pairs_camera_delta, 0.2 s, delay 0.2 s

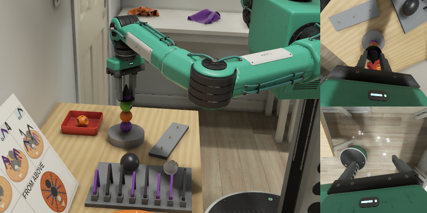R 24 -485 1791, -4 90 43, -14 -43 89, 110. L -106 -39 1293, -3 90 43, -75 26 -61, 38. Base. Camera 1493, 4 -90 -43

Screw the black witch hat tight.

R: position x=+0 y=+0 z=+0 rotation rx=+0.0 ry=+0.0 rz=+0.1 | L: position x=+0 y=-1 z=-1 rotation rx=+0.9 ry=-26.1 rz=-12.3 | base forward=+0 left=+0 turn_left=+0.0
